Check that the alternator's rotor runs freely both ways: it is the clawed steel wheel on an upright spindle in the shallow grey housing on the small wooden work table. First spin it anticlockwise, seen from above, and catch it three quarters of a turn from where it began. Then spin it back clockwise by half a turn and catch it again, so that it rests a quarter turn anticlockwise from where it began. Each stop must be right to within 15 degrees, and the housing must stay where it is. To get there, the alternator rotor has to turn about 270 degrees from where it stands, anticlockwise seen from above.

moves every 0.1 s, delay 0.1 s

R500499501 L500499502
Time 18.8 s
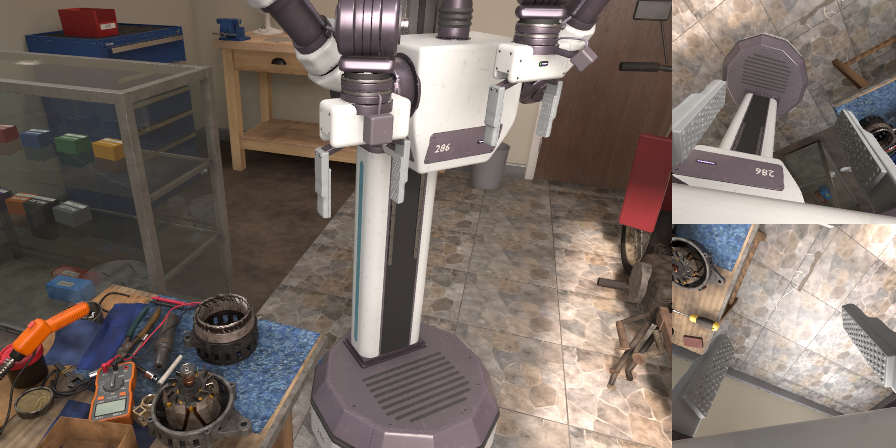C528 R508576406500600500590500543104e461490445 L574564447500600500410500457104e627478483

R496502501
R488506500
R479510498 L501500501
R473514497
R468517496e482515504
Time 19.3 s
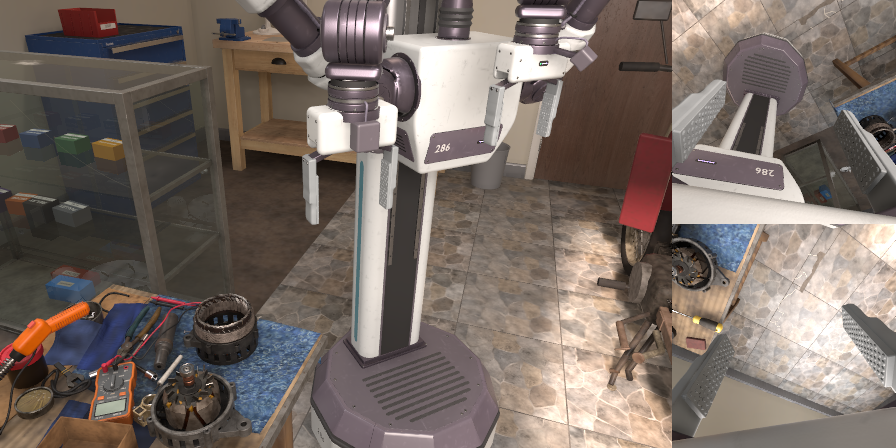C528 R504578406500600500590500543104e458492445 L574564447500600501410500457104e627478483

R464520496e483512507
R460523496e483513509
R457525496e485511509
R454529495e483516507
R453531494e481521505 L500499501
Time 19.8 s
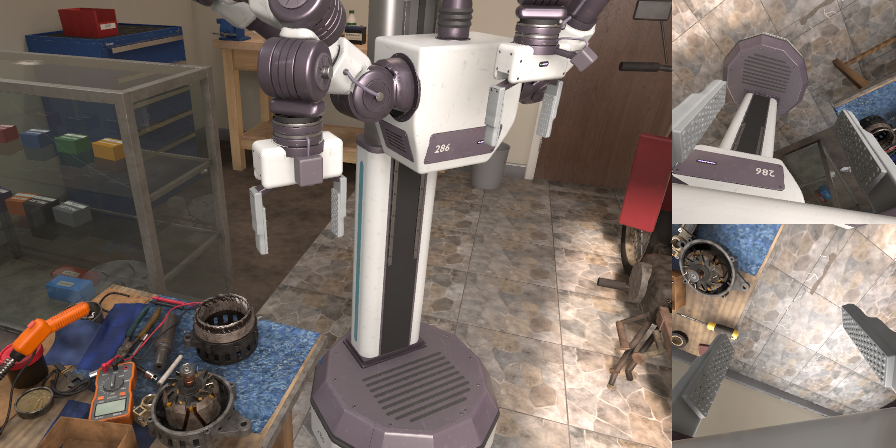C528 R485590403501600501590499543104e449499449 L574564447499600501410500457104e627479483

R452535494e479527502
R452537494e480528502
R453538494e483526500
R456539495
R459540495
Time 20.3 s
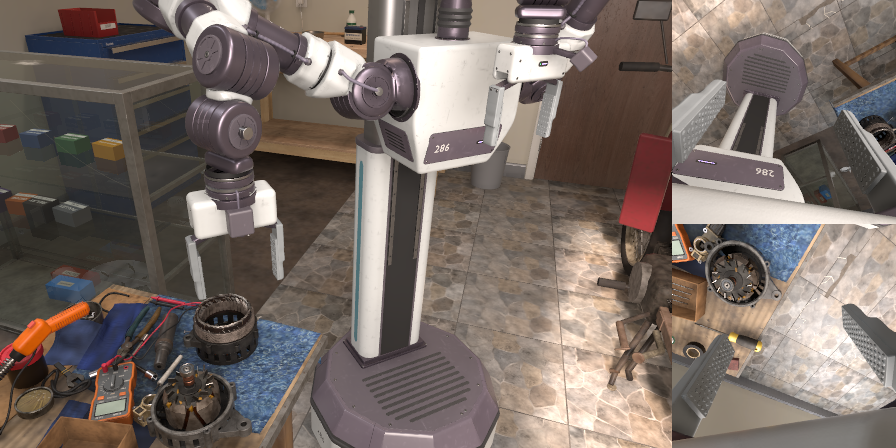C528 R462607400501600501590499543104e440510451 L574564447500600501410500457104e627479483

R462541495
R466540496
R470539497
R475536497
R479533497
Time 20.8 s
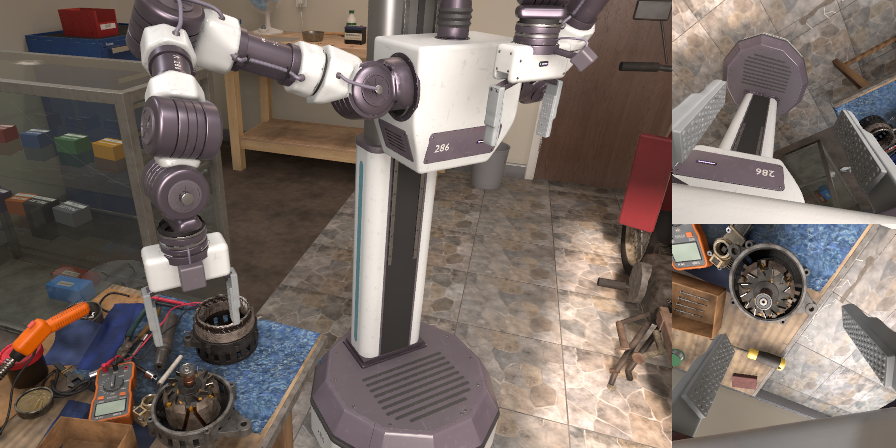C528 R447624398501600501590499543104e435521449 L574564447500600501410500457104e627478483

R484529498
R488525499
R492517500
hold
hold
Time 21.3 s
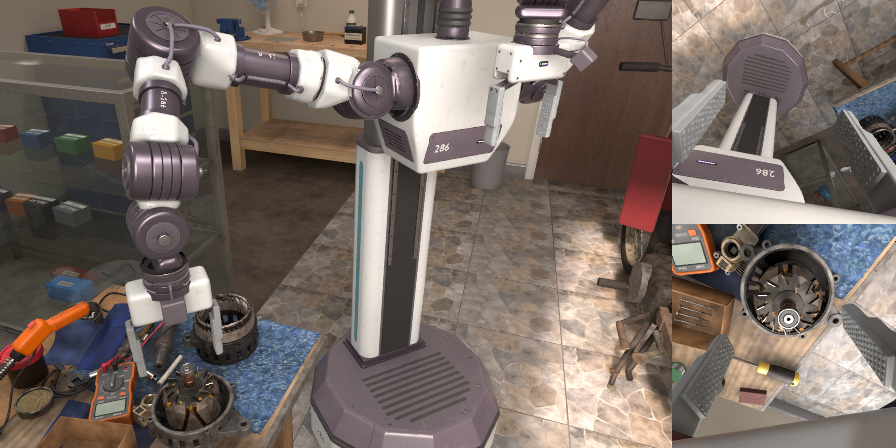C528 R439639396500600500590500543104e434530446 L574564447500600501410500457104e627478483

hold
hold
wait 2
R501498502
hold
hold
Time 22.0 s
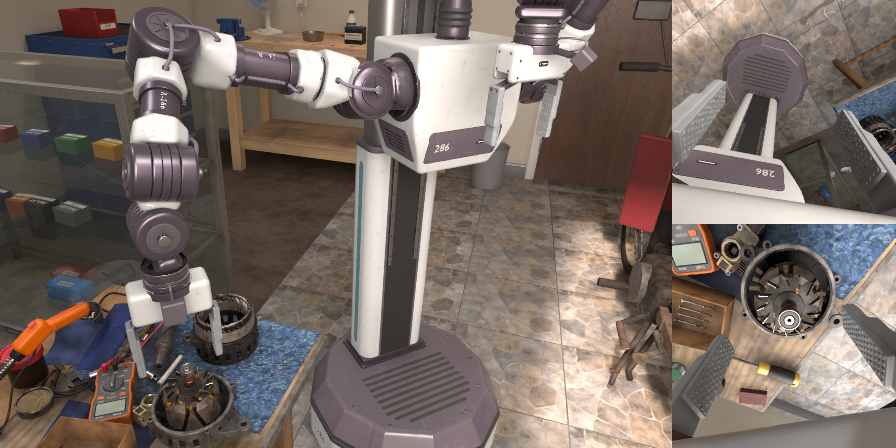C528 R439639397500600500590500543104e434530446 L574564447500600501410500457104e627478483

hold
R502510502
R503523503500500500496
R504538504
R502543502
R501539502
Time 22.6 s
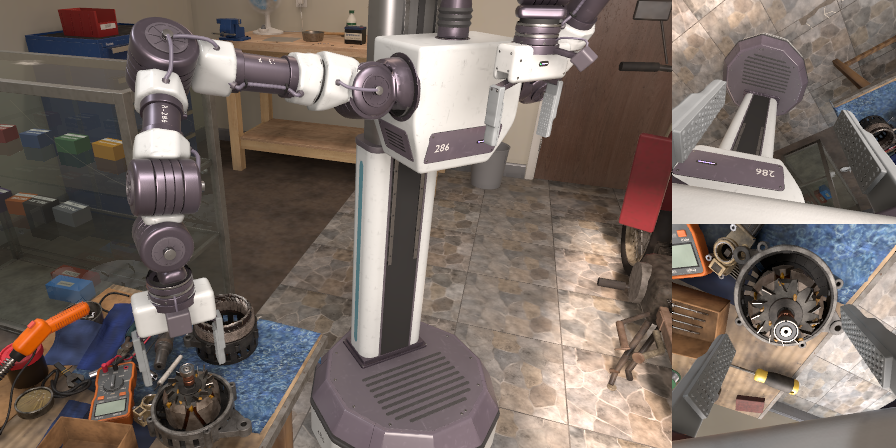C528 R440646397500600500590500543100e433535444 L574564447500600500410500457104e627478483

R501529501
R501515502
R500506502
hold
R500499501500500500490
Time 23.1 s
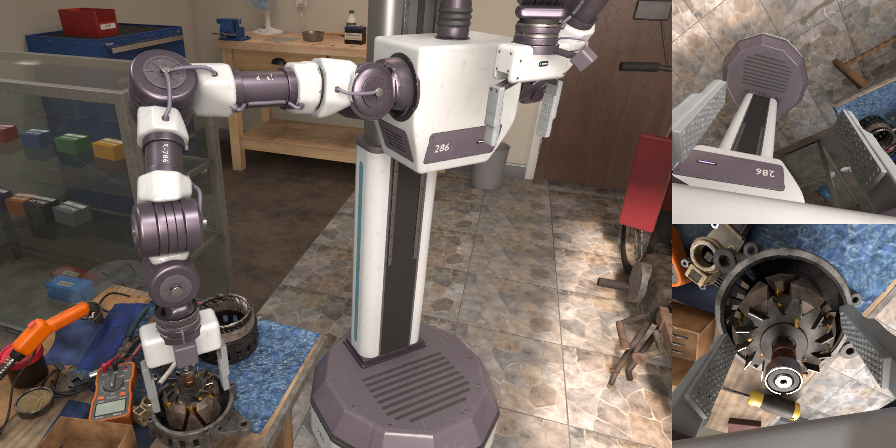C528 R441659398500600500590500543100e433544442 L574564447500600501410500457104e627478483

hold
hold
hold
R500500501
R500505501
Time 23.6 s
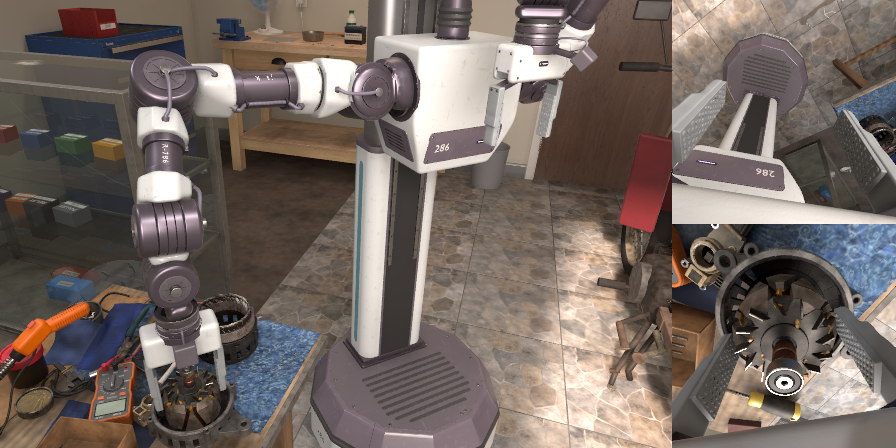C528 R441659397500600500590500543090e433544442 L574564447500600501410500457104e627478483

R500510501
R500511501
R500508501
hold
hold
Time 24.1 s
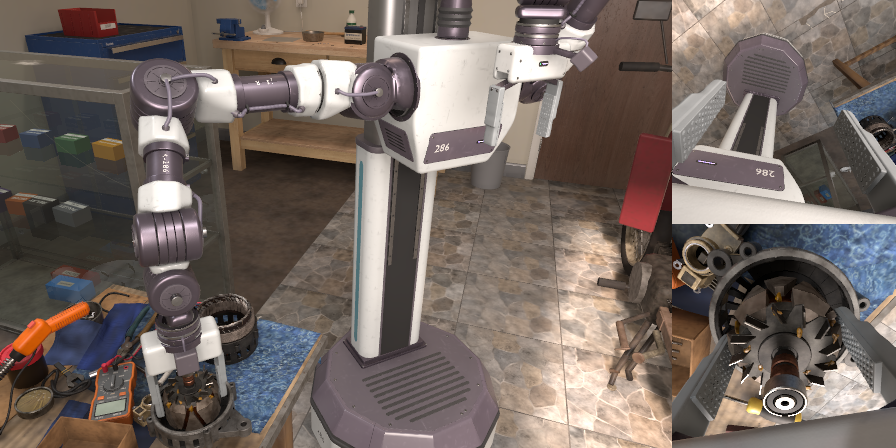C528 R441662397500600501590500543090e433548441 L574564447500600501410500457104e627478483

hold
R501499501499500500493
hold
hold
hold
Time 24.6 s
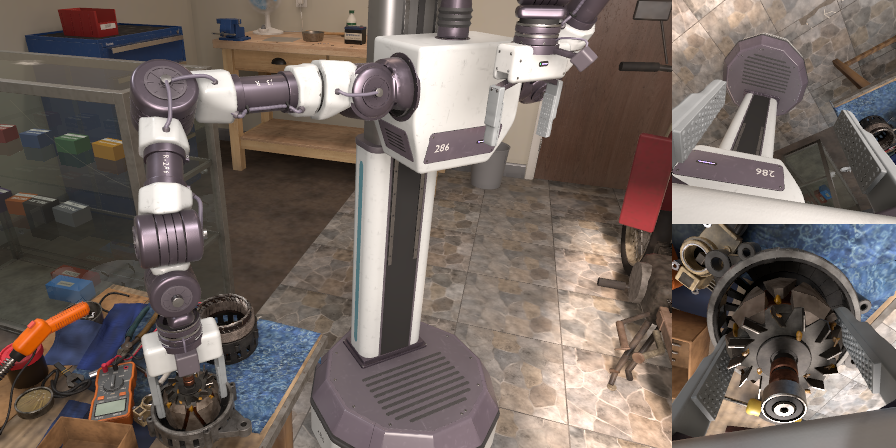C528 R441663398500600500590500543089e433547441 L574564447500600501410500457104e627478483

R500498501500496500492
R500498501500476500500
R500499501500456500500
R501499501499458501500
R500499501499474501510
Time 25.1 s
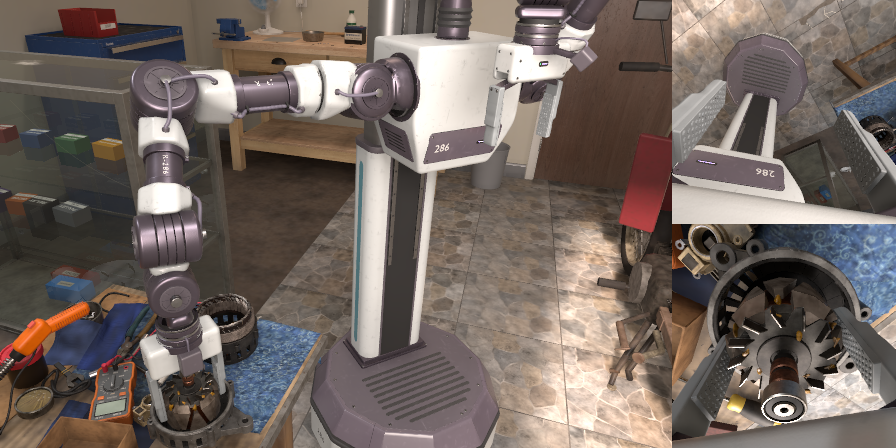C528 R441663397501600500576499565088e433548441 L574564447500600501410500457104e627478483

R500499501499490501505
hold
hold
hold
hold
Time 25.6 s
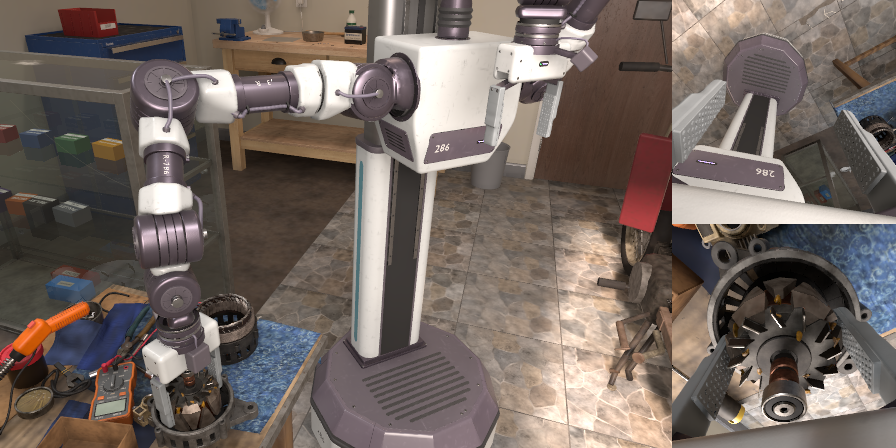C528 R441663397500600500559499581090e433547441 L574564447500600501410500457104e627478483

R500498500499503500500
R499498501500518500500
R499498501500534501500
R499498501500546501500
R499499500499547501500
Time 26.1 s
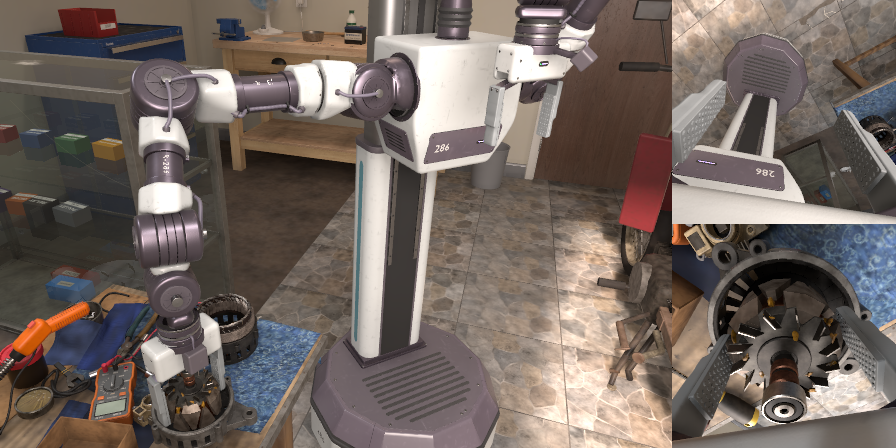C528 R441663398501600500574499568093e433547441 L574564447500600501410500457104e627478483

R499499501499534500500
R499499500499519500490
hold
R499499501500502501500
hold
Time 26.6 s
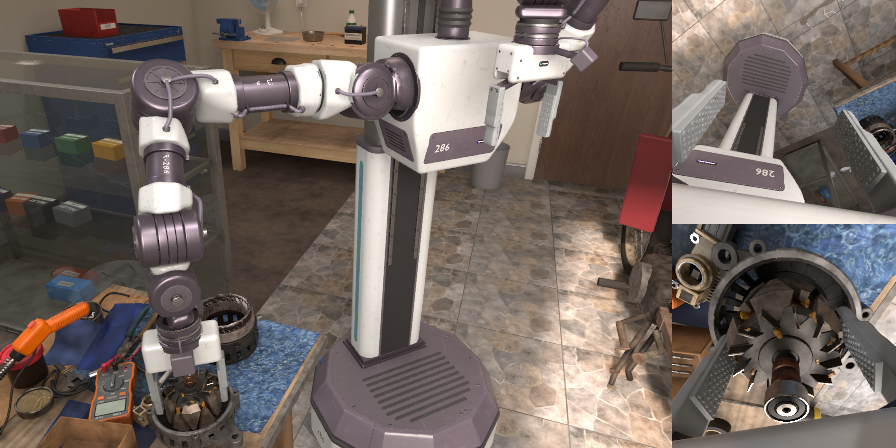C528 R441663397501600500597499526089e433548441 L574564447500600501410500457104e627478483

hold
R499498501500500501493
R499498501500497501504
R499498501500480501500
R499498501500460500500
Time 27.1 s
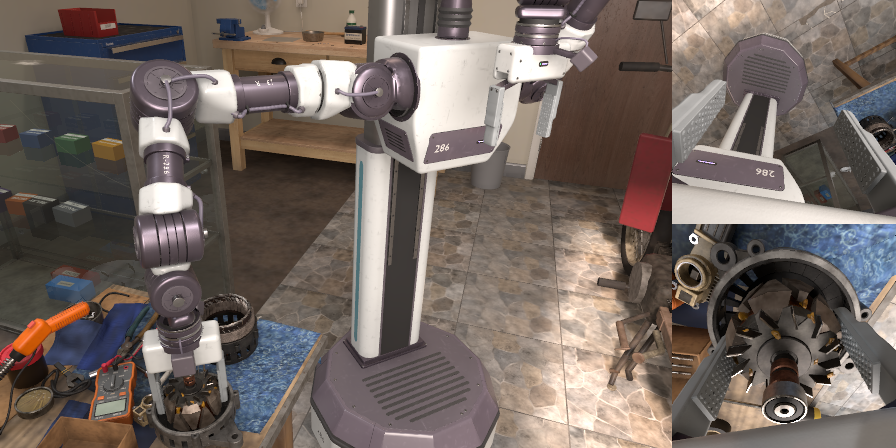C528 R441663398500600500596500527088e433548441 L574564447500600501410500457104e627478483

R500498501500446500500
R501498502500446501500
R501498502499460501500
R500498502499478501510
R499498501499493501506
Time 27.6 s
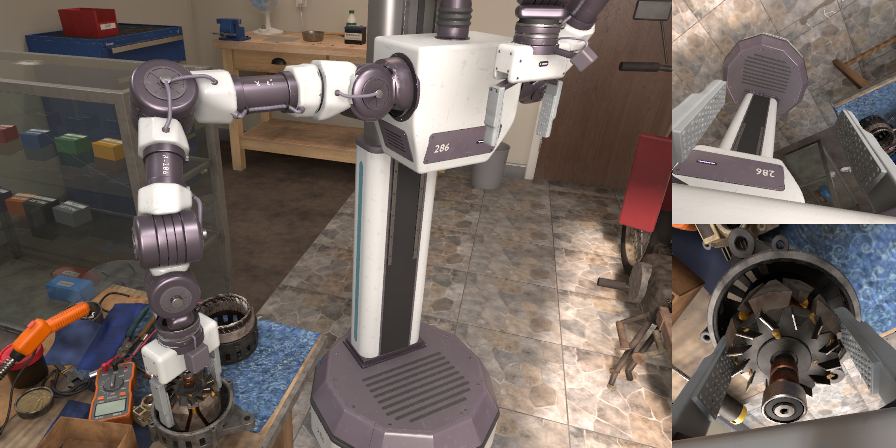C528 R441663397501600500556499583088e433547441 L574564447500600501410500457104e627478483

R500499501
hold
R500499501500503500500
R500499501500517500500
R500499501500534500500
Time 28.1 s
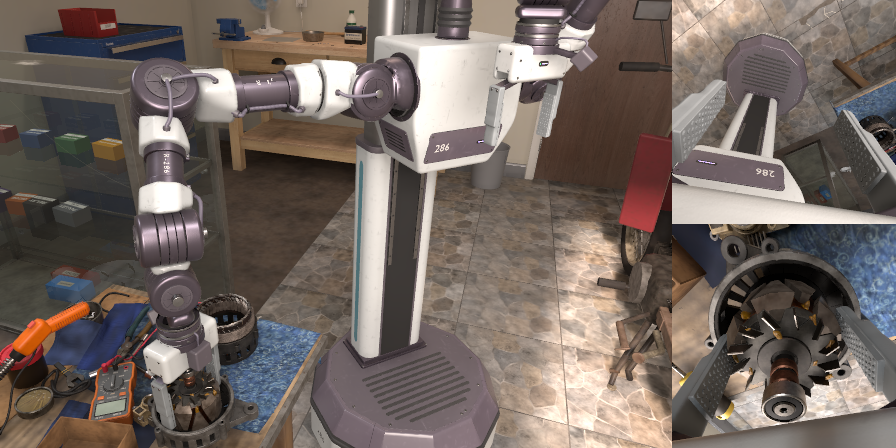C528 R441663397500600500550500586093e433547441 L574564447500600500410500457104e627478483

R500499501500545501500
R500499501500546501500
R499499501500533500500
R499499501499519500490
R499499501499507500500
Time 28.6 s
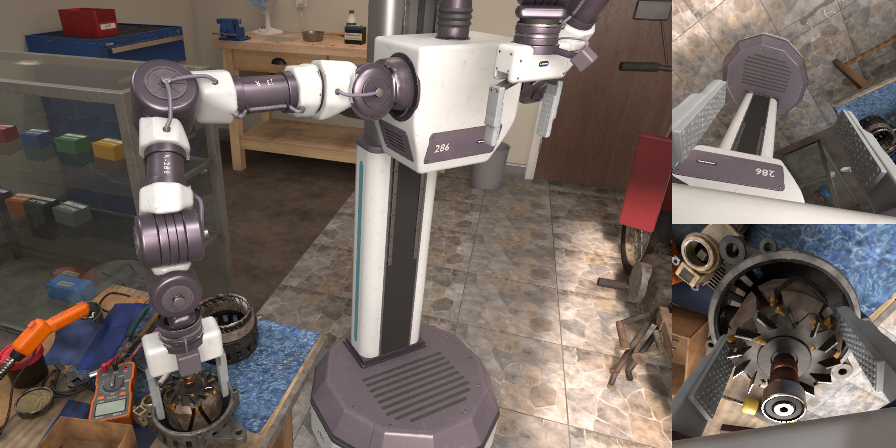C528 R441663398500600500591500542093e433548441 L574564447500600501410500457104e627478483

hold
hold
hold
R499499500500500501493
R499499500500496501504
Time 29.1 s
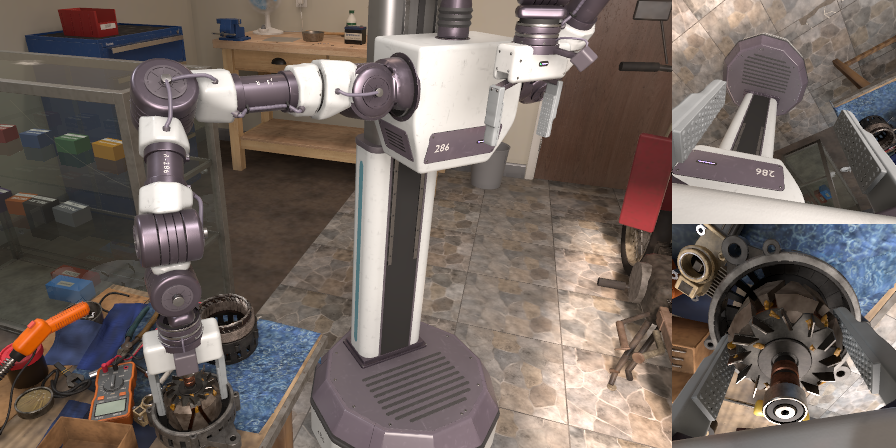C528 R441663398500600500593500536088e433547441 L574564447500600501410500457104e627478483

R499499500500479500500
R499499500500459500500
R501499500500446500500
R502499501500445500500
R501499502499461500500
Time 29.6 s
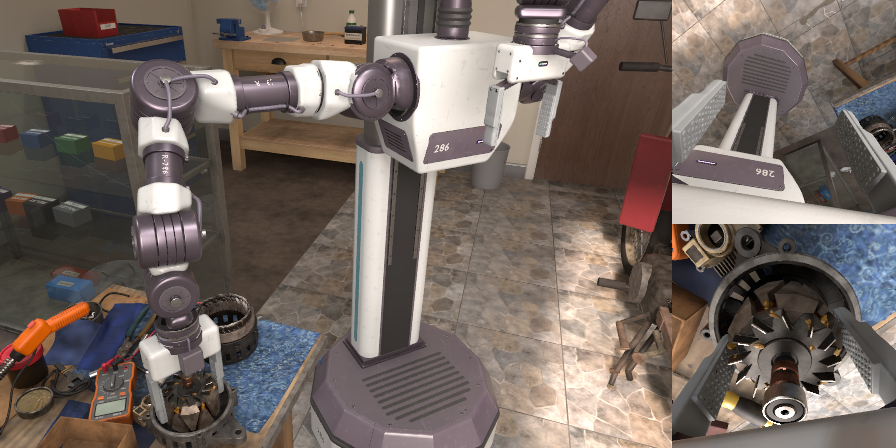C528 R440663397500600500571500571088e433547441 L574564447500600501410500457104e627478483

R501499502499479500510
R500499502499492501506
hold
hold
R500499501500503500500
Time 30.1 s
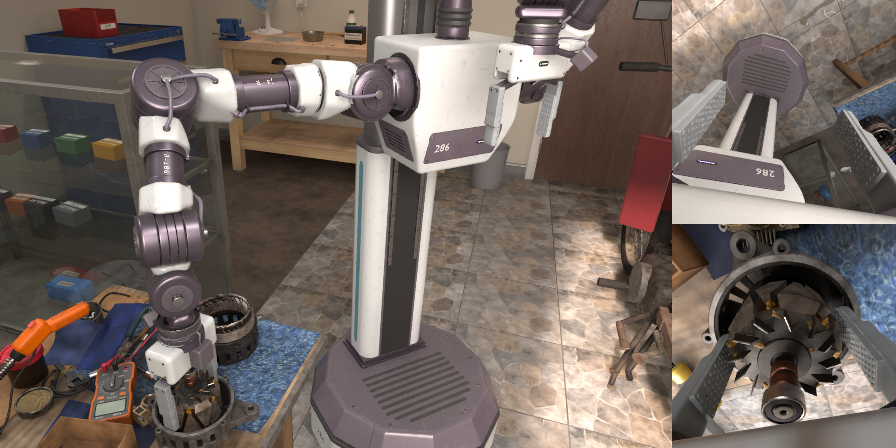C528 R441663397500600500540500592092e433547441 L574564447500600501410500457104e627478483

R500499501500518500500
R500499501500535500500
R499499501500546500500
R499499501500546500500
R499499501500533501500
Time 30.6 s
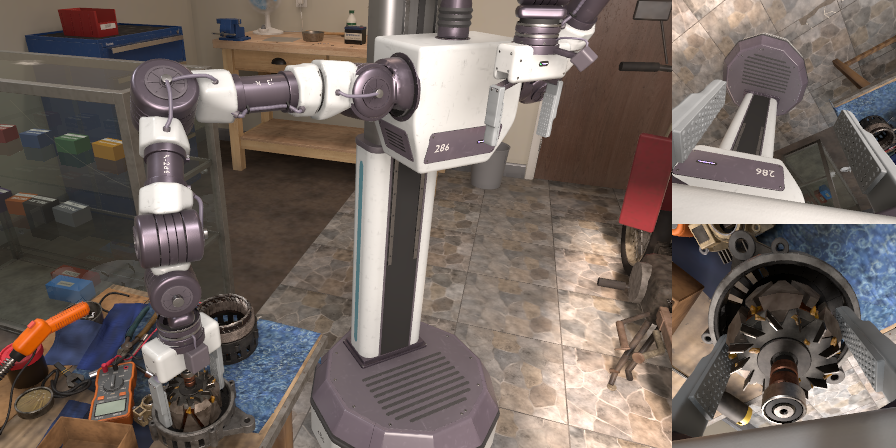C528 R441663398500600500570499572093e433547441 L574564447500600501410500457104e627478483

R499499501499519501500
hold
hold
hold
R498499501500500501490
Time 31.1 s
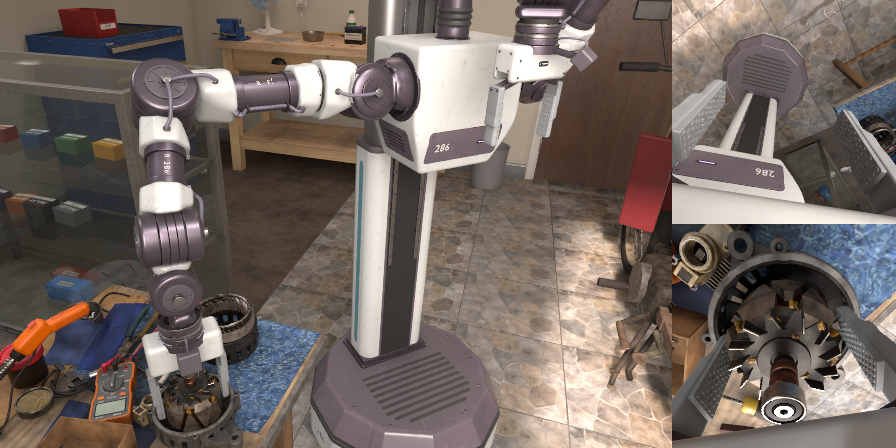C528 R441663398500600500589500546093e433547441 L574564447500600501410500457104e627478483

hold
hold
hold
hold
R499498500500499500492
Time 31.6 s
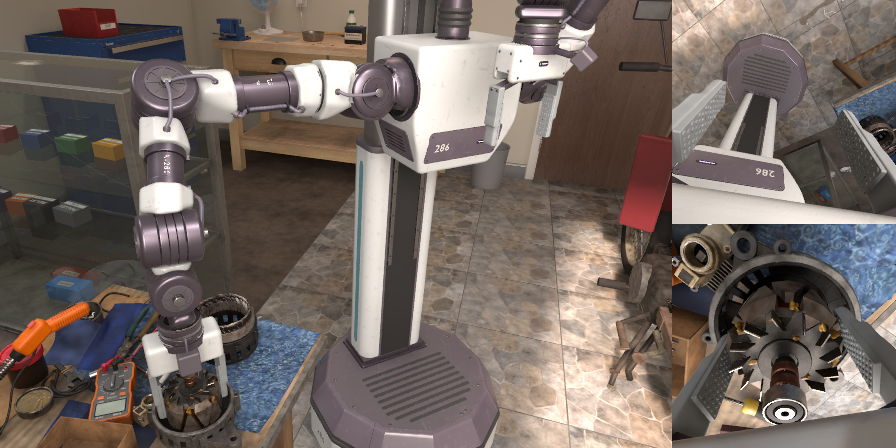C528 R441663398500600500589500546089e433547441 L574564447500600501410500457104e627478483

R499498500500496500500
R499498500500481500500
R499498500499463500500
R500498501499451500500
R500498502500451500500
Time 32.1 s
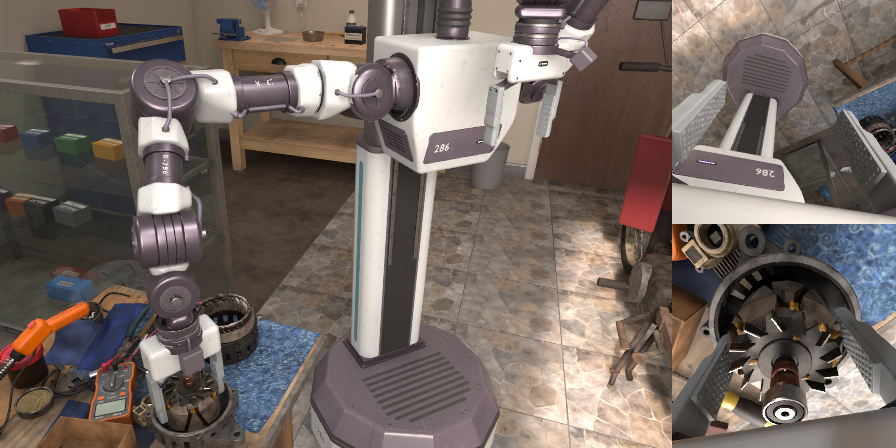C528 R440663397500600500572500570089e433547441 L574564447500600501410500457104e627478483

R500498502500464501500
R500498501500480500510
R500498501499493500505
hold
hold
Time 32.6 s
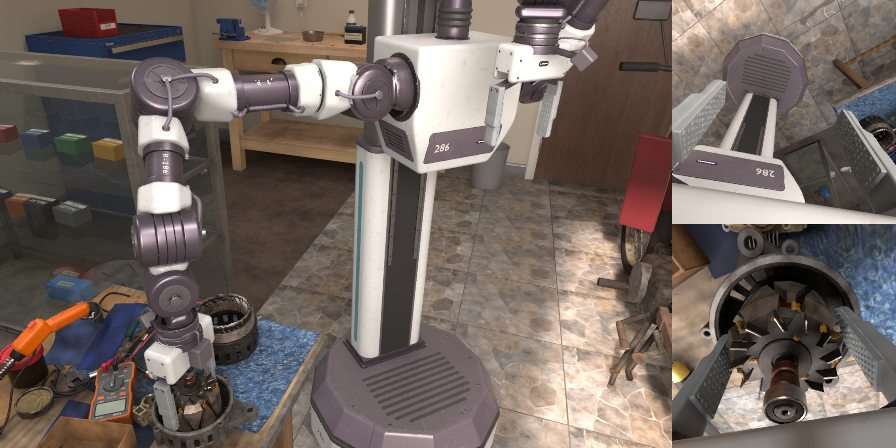C528 R440663398501600500537500593092e433547441 L574564447500600501410500457104e627478483

R500499501500503501500
R500499501500518501500
R500499501500535501500
R500499501500547500500
R500499501499548500500
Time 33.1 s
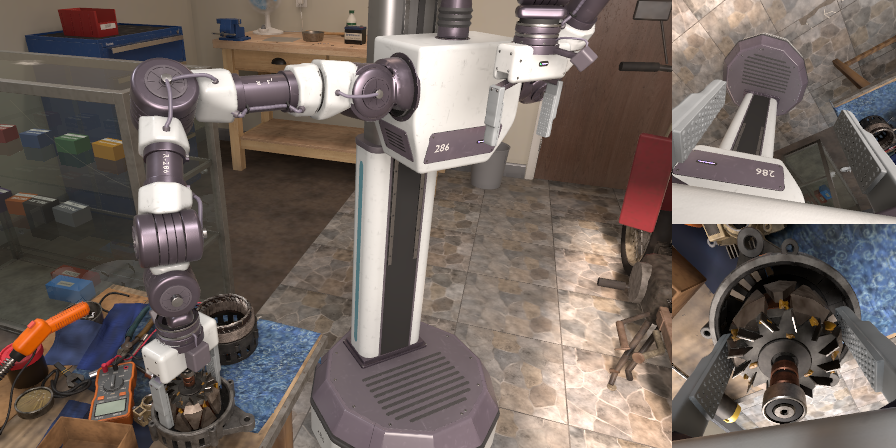C528 R440663398500600500562500579092e433547441 L574564447500600501410500457104e627478483

R499499501499535500500
R499499501500519501490
R499499501500507501500
hold
hold
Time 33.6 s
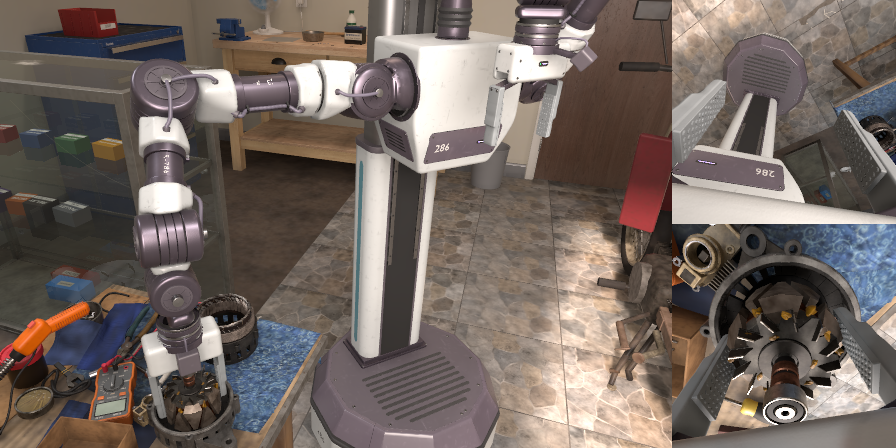C528 R441663398500600501588500547088e433547441 L574564447500600501410500457104e627478483

R499499500499496500500
R499499500499478500493
R499499500499458500504
R500499500500444500500
R501499501500445501500
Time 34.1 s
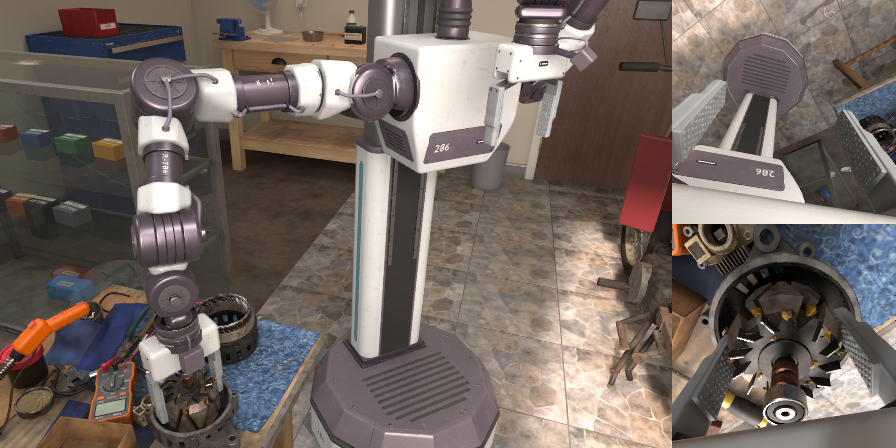C528 R440663398501600500567500574088e433547441 L574564447500600501410500457104e627478483

R501499502500460501500
R501499503499478501510
R499499503499492501506
R500499502
hold
